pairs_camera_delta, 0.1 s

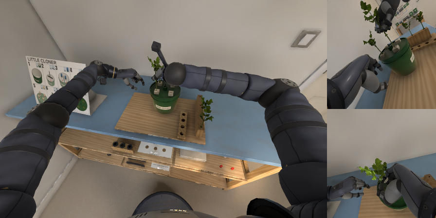R -42 -159 566, -66 14 74, 53 -62 58, 0, tips 17 37 106, 19 52 108, 7 43 67, -10 41 60, -22 40 55. L -145 -136 680, 44 52 73, -87 46 19, 22, tips 15 -21 124, 15 -73 125, 6 -43 74, -10 -40 66, -21 -39 59. Camera 562, 0 -67 -74

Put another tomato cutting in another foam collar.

R: position x=+0 y=+3 z=+4 thumb thumb_x=+0 thumb_y=+3 thumb_z=-1 index index_x=+0 index_y=-2 index_z=-1 middle middle_x=+0 middle_y=+0 middle_z=+1 ring ring_x=+0 ring_y=+0 ring_z=+0 little little_x=+0 little_y=+0 little_z=+0 | L: position x=+0 y=+0 z=+0 grip=-1 thumb thumb_x=+0 thumb_y=+0 thumb_z=+0 index index_x=+0 index_y=+1 index_z=-1 middle middle_x=+0 middle_y=+0 middle_z=+0 ring ring_x=+0 ring_y=+0 ring_z=+0 little little_x=+0 little_y=+0 little_z=+0
